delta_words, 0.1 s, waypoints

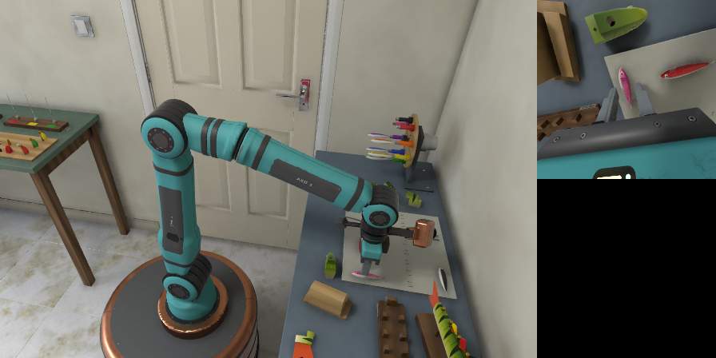R 273 822 670, 0 100 1, 20 -1 98, 29. Base. Camera 875, 0 61 79, 100 0 0

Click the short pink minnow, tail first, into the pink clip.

R down 6 near 3 tipaway 0 B500500500
